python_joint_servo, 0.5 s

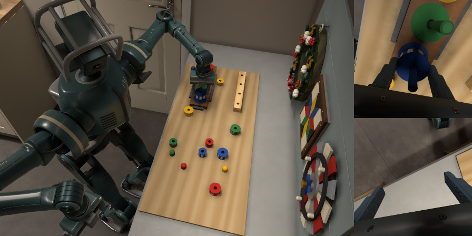R joints 29 105 -9 125 -67 98 -148, 291 -389 240, 0 0 -100, 0 100 0, 110. L joints 88 99 -94 128 86 -86 -36, 289 410 84, -1 0 -100, 91 42 -1, 55. Torso joints 345. Base. Camera 660 -532 1121, -30 56 -78, 88 48 0
right.servo_j([0.502, 1.835, -0.165, 2.184, -1.176, 1.714, -2.589])
right.gripper.move(0.110)
left.servo_j([1.538, 1.732, -1.645, 2.242, 1.509, -1.493, -0.621])
left.gripper.move(0.055)
torso.move(0.345)
base.move(0.000, 0.000, 0.000)

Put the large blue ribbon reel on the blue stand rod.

right.servo_j([0.501, 1.835, -0.164, 2.183, -1.176, 1.714, -2.588])
left.servo_j([1.491, 1.723, -1.686, 2.233, 1.460, -1.417, -0.614])
left.gripper.move(0.046)
